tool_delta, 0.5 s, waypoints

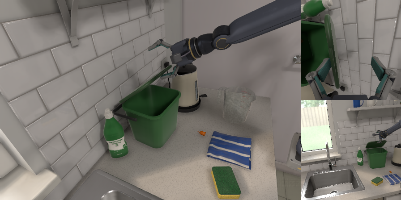R -3 222 578, -83 40 39, -33 -92 24, 96. Camera 1477, -5 54 84, 100 10 0

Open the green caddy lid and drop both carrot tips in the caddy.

R488521568497499500500
